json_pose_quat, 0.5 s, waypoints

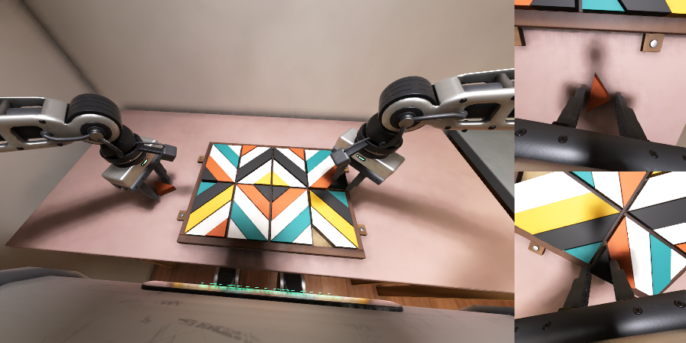R 351 -193 57, 1 1 -100, 72 70 1, 29. L 318 275 31, 0 0 -100, -98 20 0, 45. Base. Head 4 55. Camera 112 5 415, 57 4 -82, 7 -100 0
{"right": {"position": [0.351, -0.193, 0.057], "rotation": [0.001, 0.389, 0.921, 0.004], "gripper": 0.029}, "left": {"position": [0.318, 0.275, 0.031], "rotation": [0.000, 0.634, -0.773, 0.000], "gripper": 0.045}, "base": [0.000, 0.000, 0.000], "head": [0.070, 0.959]}

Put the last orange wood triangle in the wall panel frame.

{"right": {"position": [0.353, -0.192, 0.045], "gripper": 0.000}, "left": {"position": [0.318, 0.275, 0.028], "gripper": 0.000}, "head": [0.069, 0.958]}
